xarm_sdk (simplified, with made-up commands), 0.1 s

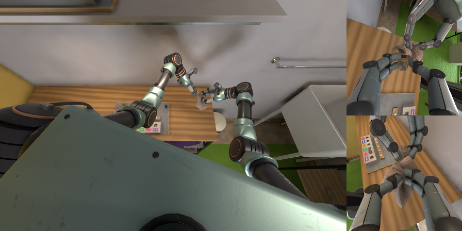R 582 16 232, 0 79 -61, 100 0 0, 0, tips 0 -12 144, 12 6 146, -12 6 147. L 582 72 247, 0 -61 -79, -82 -45 35, 14, tips 0 15 145, 12 -15 146, -12 -17 146. Base. Head 22 64. Camera 110 23 865, 40 16 -90, 37 -93 0
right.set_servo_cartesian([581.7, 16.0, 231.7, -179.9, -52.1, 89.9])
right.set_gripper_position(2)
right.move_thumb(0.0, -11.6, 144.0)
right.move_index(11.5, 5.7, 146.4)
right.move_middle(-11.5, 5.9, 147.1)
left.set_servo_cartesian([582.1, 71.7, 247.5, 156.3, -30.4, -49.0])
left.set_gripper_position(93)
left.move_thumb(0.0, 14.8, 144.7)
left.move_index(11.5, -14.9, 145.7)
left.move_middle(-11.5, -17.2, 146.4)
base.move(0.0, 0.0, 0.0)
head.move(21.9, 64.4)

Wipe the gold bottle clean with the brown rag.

right.set_servo_cartesian([581.0, 19.4, 235.5, -179.9, -52.0, 89.8])
right.set_gripper_position(4)
right.move_thumb(0.0, 16.4, 127.3)
right.move_index(11.5, -16.8, 133.8)
right.move_middle(-11.5, -18.3, 132.6)
left.set_servo_cartesian([582.3, 71.5, 247.6, 175.8, -37.8, -83.0])
left.set_gripper_position(0)
left.move_thumb(0.0, -4.9, 135.0)
left.move_index(11.5, -0.8, 139.9)
left.move_middle(-11.5, 0.0, 139.5)
head.move(21.8, 64.4)
